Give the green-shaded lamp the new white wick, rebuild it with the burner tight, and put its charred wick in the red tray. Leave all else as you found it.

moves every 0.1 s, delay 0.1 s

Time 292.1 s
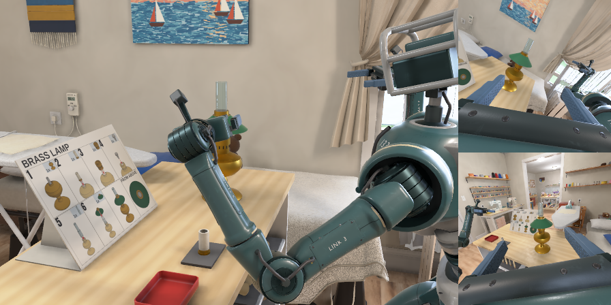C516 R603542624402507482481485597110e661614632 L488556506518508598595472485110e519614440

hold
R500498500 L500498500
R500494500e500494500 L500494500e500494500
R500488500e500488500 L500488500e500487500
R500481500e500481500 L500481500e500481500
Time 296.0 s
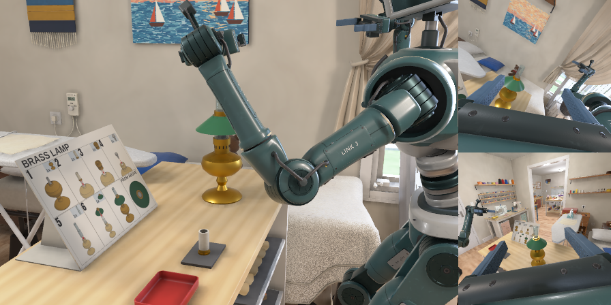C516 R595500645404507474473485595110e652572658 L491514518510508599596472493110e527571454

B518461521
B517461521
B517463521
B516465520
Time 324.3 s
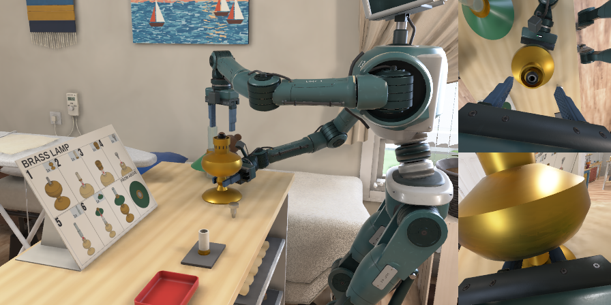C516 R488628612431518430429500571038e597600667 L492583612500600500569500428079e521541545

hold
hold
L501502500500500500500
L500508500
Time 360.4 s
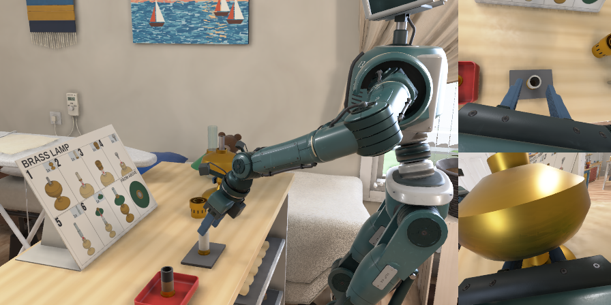C516 R488628612431518430429500571038e597600667 L484625510455585528552500585045e562546453

L491520506
L493515504
L496507502
hold
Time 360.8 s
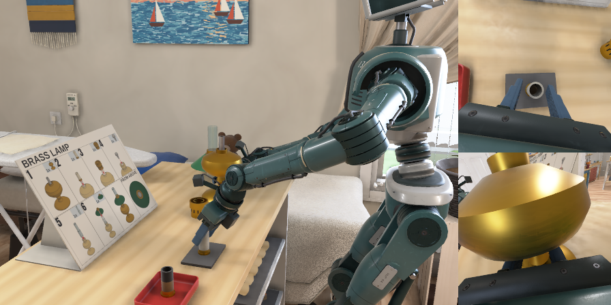C516 R488628612431518430429500571038e597600667 L480632512455585528552500585045e558551456

hold
L500500500500500500474
hold
hold
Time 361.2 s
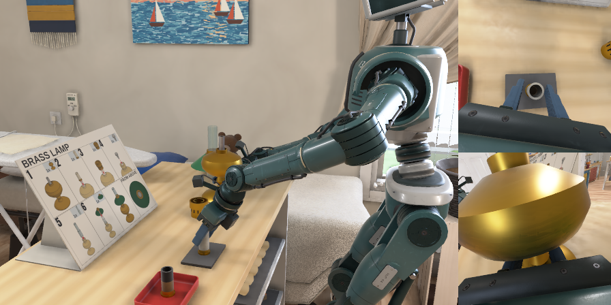C516 R488628612431518430429500571038e597600667 L480632512455585528552500585031e557551456

hold
hold
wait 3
L500491500
L500481501
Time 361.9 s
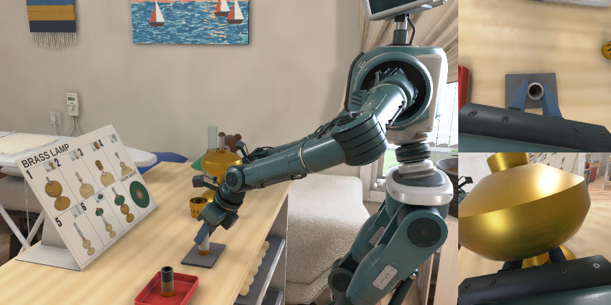C516 R488628612431518430429500571038e597600667 L480632512455585528552500585025e558551456

L501470507500501500500
L502465516500502500500
L503462530500504500500e494492502
L504465540500505500500e488496506
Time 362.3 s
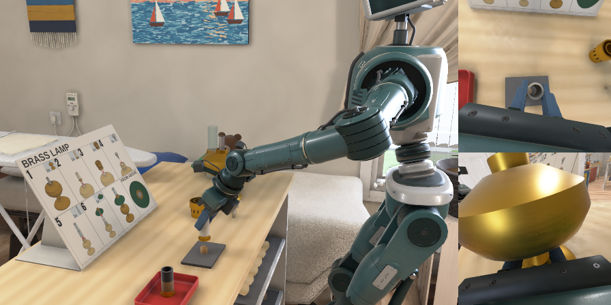C516 R488628612431518430429500571038e597600667 L480621515455585528553500585025e559548455

L505465547500506500500e482501511
L506467548500506499500e480504513
L505466547500506500500e478505516
L505466547500506500500e476503518
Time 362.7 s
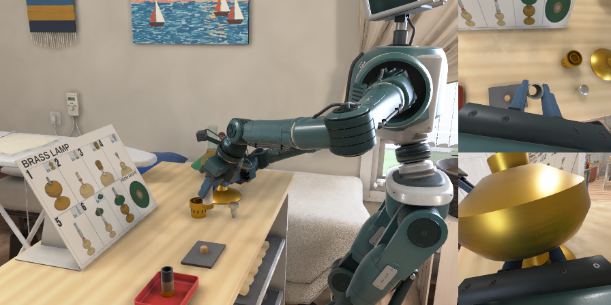C516 R488628612431518430429500571038e597600667 L482607533458585531559500580025e552548459

L505466547500506500500
L505466547500506500500
L505466548500506500500
L505468547500506500500
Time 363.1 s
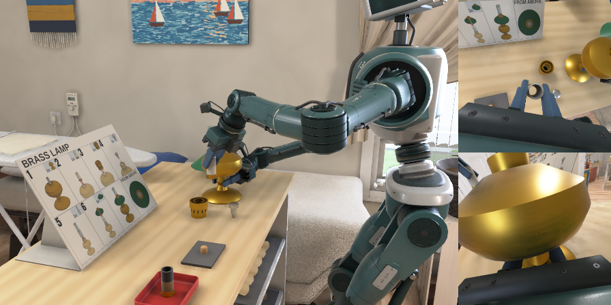C516 R488628612431518430429500571038e597600667 L484593553461585535566500575025e541549468

L505470547500506500500
L505473547500506500500
L505475549500506500500
L505480549500506500500
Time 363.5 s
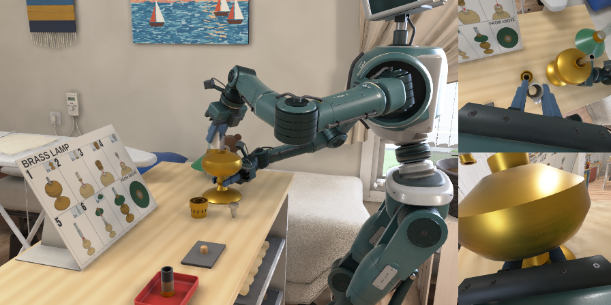C516 R488628612431518430429500571038e597600667 L486580572464585538572500569025e530548482

L506486549501506500500
L506491549501506500500
L505496549500506501500
L505499548500507501500e490496540
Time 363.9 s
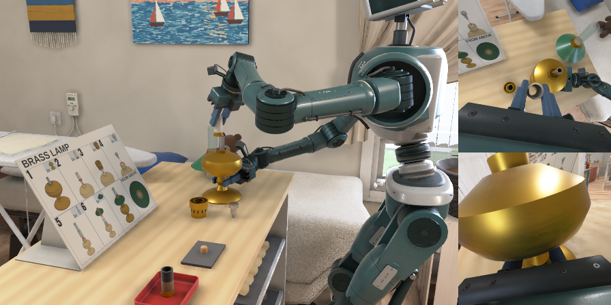C516 R488628612431518430429500571038e597600667 L489574595468585541579499562025e520546504

L505503546500506501500e493497538
L504506540500505500500e495498535
L503512527e498504522
L501515511501501500500
